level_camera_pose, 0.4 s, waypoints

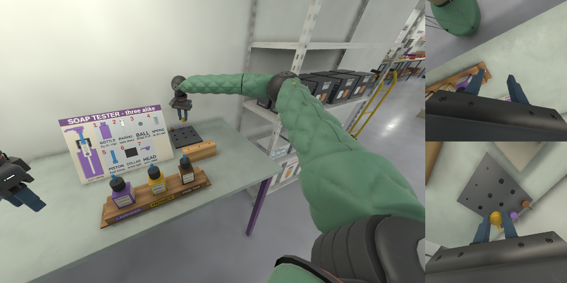R -182 394 808, -4 99 10, -98 -6 18, 26. L -454 328 198, 0 100 0, -98 1 20, 51. Base. Camera 540, 0 58 82, 100 -1 0
R454598452496599510402494518026 L387582299500600500402501520051 B500500500

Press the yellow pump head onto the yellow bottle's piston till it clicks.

R452590423499600502434498575018 L387582300
